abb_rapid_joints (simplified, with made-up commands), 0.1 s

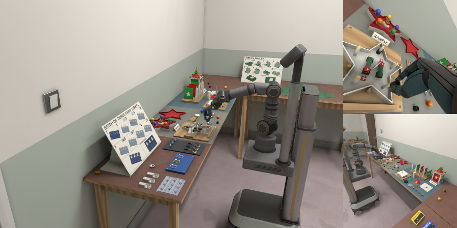R joints 31 -10 41 117 -23 44 52, 453 28 876, -1 -1 -100, 88 -48 0, 3, tips 12 28 105, 13 51 105, 6 38 53. Torso joints 350. Base. Camera 28 1827 1640, 33 -87 -37, -93 -36 -1
MoveAbsJ [31.5,-10.4,40.7,116.9,-23.2,44.1,52.1], v10, fine, tool0;
g_MoveTo 3.5;
Set_thumb [12.3,28.4,104.6];
Set_index [12.9,51.3,105.3];
Set_middle [5.7,37.6,53.1];
Set_torso [349.7];
Set_base [0.0,0.0,0.0];

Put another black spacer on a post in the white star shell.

MoveAbsJ [29.8,-4.7,49.7,111.7,-31.6,50.5,66.3], v400, fine, tool0;
g_MoveTo 0.0;
Set_thumb [13.7,43.0,99.7];
Set_index [14.8,38.2,100.6];
Set_middle [5.7,37.6,53.0];
Set_base [0.0,0.1,0.0];
